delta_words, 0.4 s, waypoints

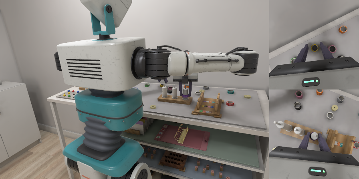R 268 413 1024, 12 91 40, 96 0 -29, 37. L 179 419 1345, 36 87 35, 69 0 -72, 54. Base. Camera 476, -3 33 94, 100 9 0

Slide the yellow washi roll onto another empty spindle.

R down 12 tipaway 0 close 2 L right 0 close 1 B500500500
